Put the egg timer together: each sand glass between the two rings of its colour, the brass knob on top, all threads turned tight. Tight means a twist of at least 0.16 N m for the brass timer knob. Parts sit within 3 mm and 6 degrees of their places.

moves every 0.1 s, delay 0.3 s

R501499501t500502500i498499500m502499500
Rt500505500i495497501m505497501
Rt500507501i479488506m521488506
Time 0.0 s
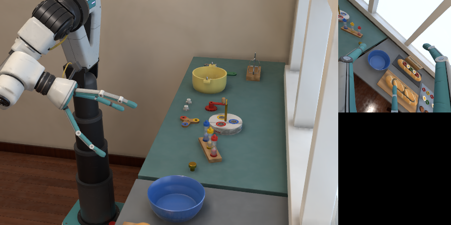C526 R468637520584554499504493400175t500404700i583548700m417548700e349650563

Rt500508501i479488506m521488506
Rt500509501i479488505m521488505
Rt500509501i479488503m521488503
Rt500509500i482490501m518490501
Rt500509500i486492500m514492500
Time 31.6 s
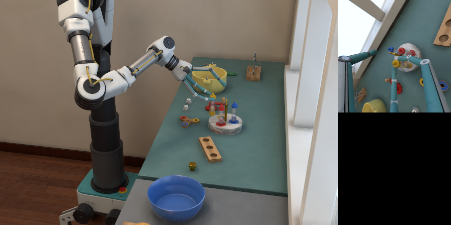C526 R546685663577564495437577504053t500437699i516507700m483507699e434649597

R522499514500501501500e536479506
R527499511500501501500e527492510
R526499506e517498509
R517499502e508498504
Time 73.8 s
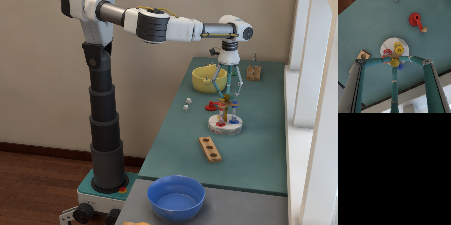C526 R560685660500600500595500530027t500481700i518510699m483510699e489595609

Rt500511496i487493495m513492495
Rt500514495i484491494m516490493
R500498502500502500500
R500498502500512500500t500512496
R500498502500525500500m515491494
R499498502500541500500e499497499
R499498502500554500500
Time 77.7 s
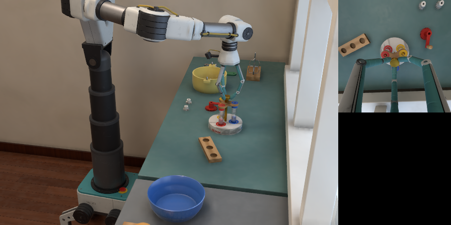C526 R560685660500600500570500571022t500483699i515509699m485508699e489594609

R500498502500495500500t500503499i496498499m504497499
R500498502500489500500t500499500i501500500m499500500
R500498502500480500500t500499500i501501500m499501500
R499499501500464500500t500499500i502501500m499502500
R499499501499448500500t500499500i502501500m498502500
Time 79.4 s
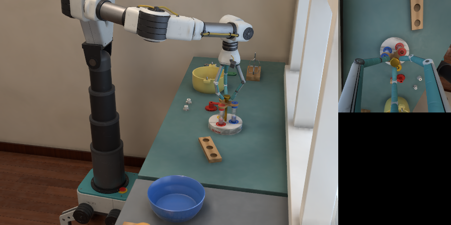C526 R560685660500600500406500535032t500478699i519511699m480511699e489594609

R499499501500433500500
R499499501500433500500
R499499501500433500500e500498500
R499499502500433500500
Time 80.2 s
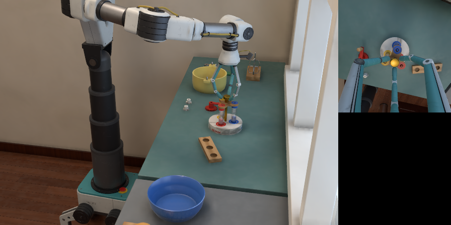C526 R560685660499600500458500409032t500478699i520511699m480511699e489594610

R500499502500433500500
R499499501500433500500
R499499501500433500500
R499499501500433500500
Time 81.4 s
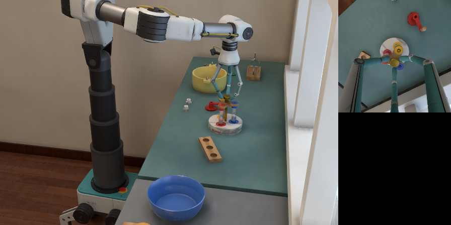C526 R560685661500600500596500528032t500478699i520511699m480511699e489594609

Rt500505500i497498500m504498500
hold
Rt500504500i497498500m504498500
Rt500499500i497498501
Rt500504499i497498499m505497499
Rt500508497i492496497m509494496
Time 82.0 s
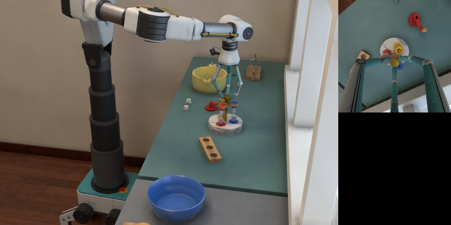C526 R560685660500600500596500529026t500481699i517510699m483510699e489594609

Rt500510497i490495496m511494496
R499499501499501500500m511494496
R500499502499511500500
R500499502500524500500
R500499501500542500500
R499499501500555500500t500509497i490496496m510492496
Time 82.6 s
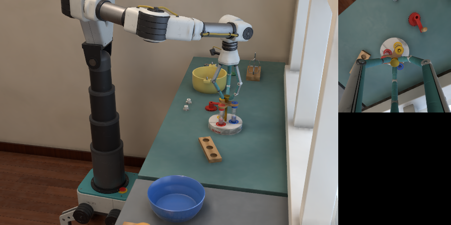C526 R560685660500600500596500528022t500483699i515509699m485509699e489594609

R499499501500563500500i490496497
R499499502500565500500m509492497
R499499501500566500500t500508498
R499499501499567500500
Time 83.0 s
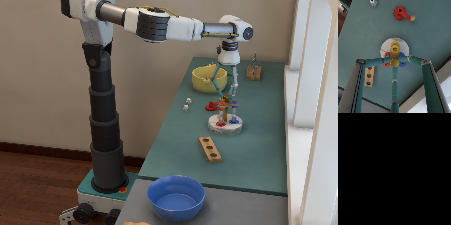C526 R560685660500600500598500479022t500483699i516508699m485509699e489594609

R499499501499567500500
R499499502499567500500e501498501
R499499501500567500500
R499499501500567500500
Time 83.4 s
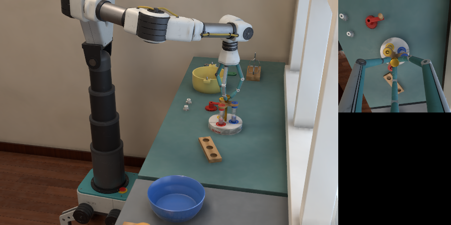C526 R560685660500600500553500415022t500483699i516508699m485509699e489595609

R499499501500567500500
R499499501500566500500
R499499501499566500500i489496497m509491496
R499499501499567500500
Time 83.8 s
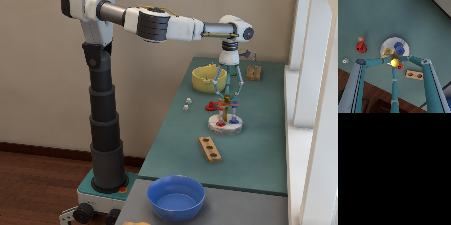C526 R560685660499600500477500403022t500483699i516508699m485509699e489594610

R499499502499567500500
R499499502500567500500e499499499
R499499502500567500500
R499499502500567500500
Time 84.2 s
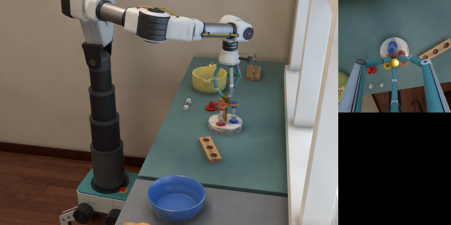C526 R560685660499600500414500449022t500483699i515508699m484509699e489595609

R499499502500567500500
R499499502500566500500
R499499502500566500500t500510497i488495496m511491496
R499499502499567500500t500508497i490496496m509492496
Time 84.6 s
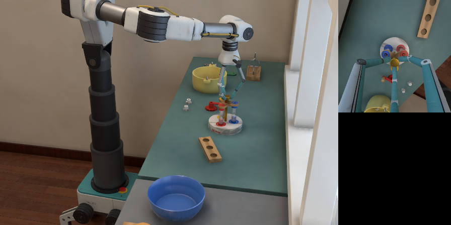C526 R560685660500600500401500516022t500483699i515508699m485509699e489594609

R499499502499567500500e501498501
R499499502500567500500
R500498501500567500500
R500498501500567500500
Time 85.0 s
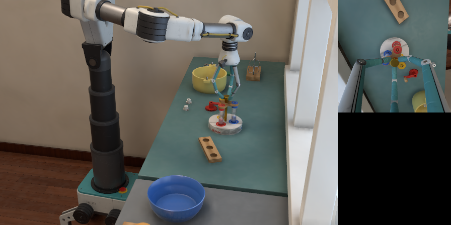C526 R560685660500600500451500587022t500482699i515508699m485508699e489594609

R500498501500567500500
R499498501500563500500
R499498501500545500500
hold
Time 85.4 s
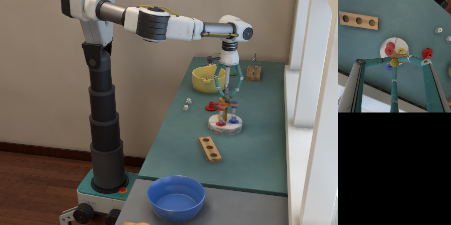C526 R560685660500600500528500596022t500482698i515508698m484508699e489594609

hold
hold
hold
R499498501500498500500t500506499i493496498m507495497
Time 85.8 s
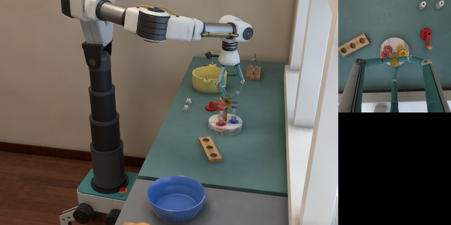C526 R560685660500600500570500571022t500482698i515508698m484508699e489594609

R499498501500495500500t500502499i498499499m502498499
R499499501500489500500t500499500i501500500m499500500
R499499501500480500500t500499500i501501500m499501500
R499499501500465500500t500498500i502501500m499501500
R499499501500451500500m499501500e500498500
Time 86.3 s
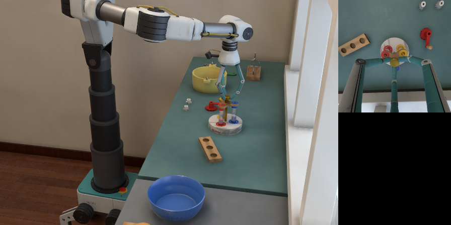C526 R560685660500600500569500573023t500482699i515509698m484508699e489594609

R499499501500441500500
R500499501500438499500t500499500m498501500
R500499502500437499500
R499499501500437499500t500498500i501501500m499501500
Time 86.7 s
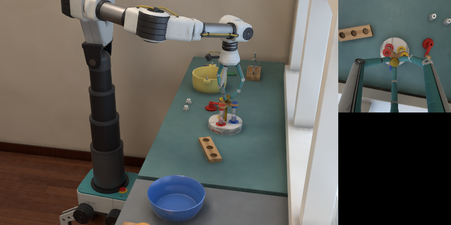C526 R560685660500600500539500592027t500480699i518510699m482509699e489594609

R499498501500436500500t500498501i502501501
R499498501499436500500m500501500
R499499502499436500500
R499499502500437500500
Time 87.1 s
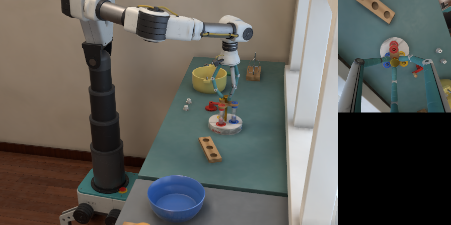C526 R560685660500600501466499594030t500479699i518510699m481510699e489594609

R499499502500437500500
R499499501500437500500
R499499501500436500500
R499499501500436500500e499499499
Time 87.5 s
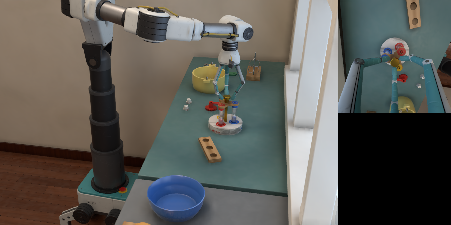C526 R560685660500600500410500544033t500477700i520511700m481511699e489594609

R499499501500437500500
R499498501500437500500
R499498502500437500500
R499498502500436499500
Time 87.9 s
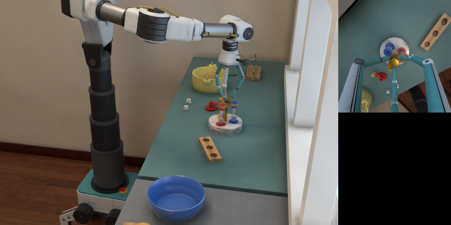C526 R560685660500600500402500479033t500477700i520511700m481511699e489595609

R499499502500436500500
R499499501500440500500
R499499501500458500500
R499499501500478500500
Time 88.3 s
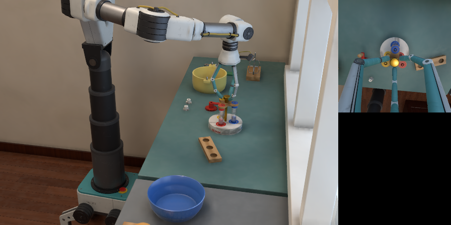C526 R560685660500600500451500413033t500477700i520511700m481511699e489594609

hold
hold
hold
Rt500503500i497499500m502499500
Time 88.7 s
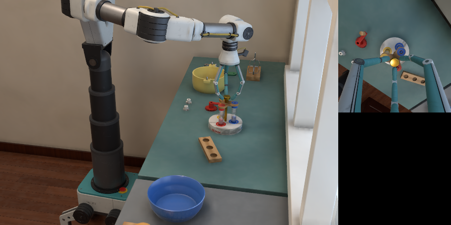C526 R560685660500600500504500400033t500477700i520511700m481511699e489595609

Rt500505500i496498500m504498500
Rt500505500i496498500
Rt500504500i496498500m504498500
Rt500506498i493496498m506496498
Rt500516494i481489492m519489492
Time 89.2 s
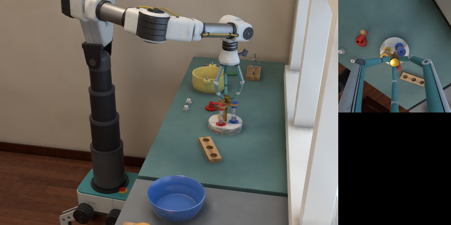C526 R560685660500600500506500400026t500480700i517510700m483510699e489595609

R499499501500502500500t500525490i469482485m530483486
R499499501500512500500t500525489i469482484m530482485
R499498501500525500500t500525490i468481484m531482485
R499498501500542500500m531481484e499498499
R499498501500555500500m531481485
R499498501500563500500
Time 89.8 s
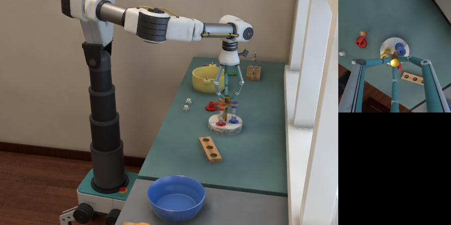C526 R560685660500600500498500400020t500484698i515508699m486509698e489595609

R499498501500567500500
R499498501500568500500
R499498501499568500500i467483484m530480485
R499498501499568500500
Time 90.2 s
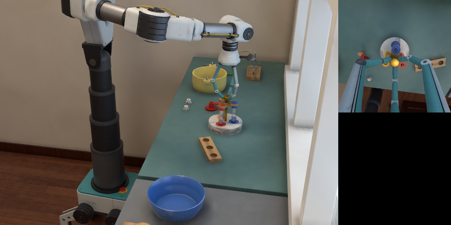C526 R560685660500600500438500421020t500484698i515508699m486509698e489594609

R499498501500568500500e499498499
R499498501500568500500
R499498501500568500500
R499498502499569500500
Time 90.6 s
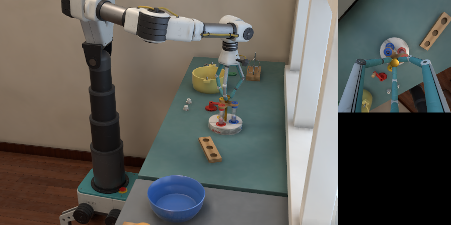C526 R560685660500600500400500491020t500484698i514509699m486509698e489595609

R499498502499568500500
R499498501500562500500
R499498501500555500500
R499498501500545500500
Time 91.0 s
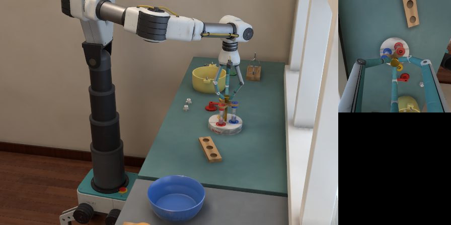C526 R560685660500600500425500566020t500484698i514509699m486509698e489594609

R499498502500536500500
R499498501500527500500
R499498501500520500500
R499498501499512500500t500524491i465485484m527477485
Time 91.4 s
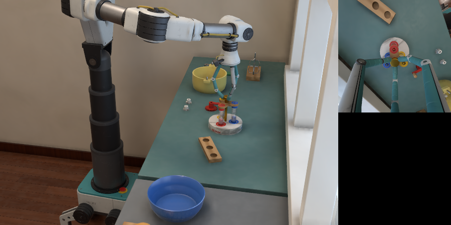C526 R560685660500600501479499598020t500484698i515508699m487510698e489594609

hold
hold
hold
R498498501500503500500i464486484m526476485
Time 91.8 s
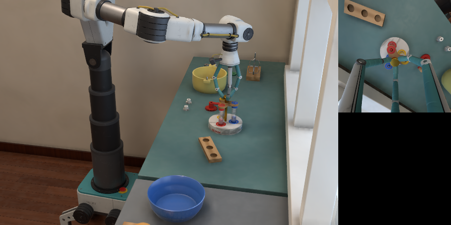C526 R560685660500600500501500600020t500484698i516507699m488511698e489595609

R498498501500506500500
R498498501500508500500e499498499
R498498501500509500500i464486483m526475484
R498498502500509500500
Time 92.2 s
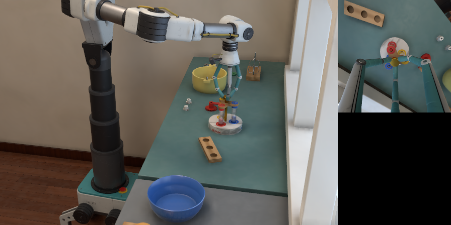C526 R560685660500600500503500600020t500484698i516508699m487510698e489595609

R498498502500509500500
R498498502500509500500
R498498501500509500500
R498498502499508500500i464487483m526474484
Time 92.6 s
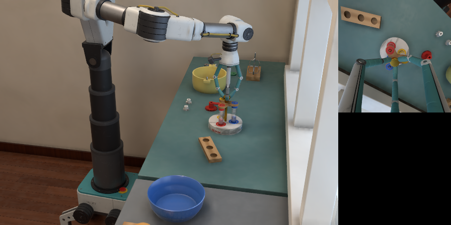C526 R560685660500600500513500599020t500484698i515508699m487510698e489594609

R498498502499508500500
R498498502500509500500
R498498501500509500500
R498498501500509500500
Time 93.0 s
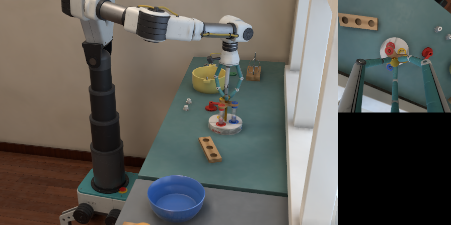C526 R560685660500600500522500598020t500484698i515508699m487510698e489594609

R498498502500509500500i463488483m526473484
R498498502500509500500
R498498502500509500500
R499498501500509500500
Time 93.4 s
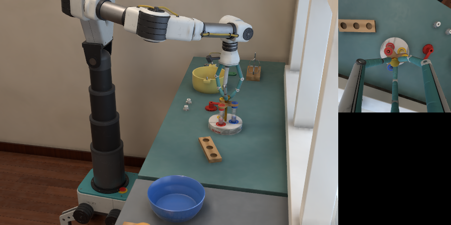C526 R560685660500600500532500595020t500484698i515508699m487510698e489594609

R499498502500509500500
R499498502500509500500
R499498502499509500500
Rt501523491m525472484
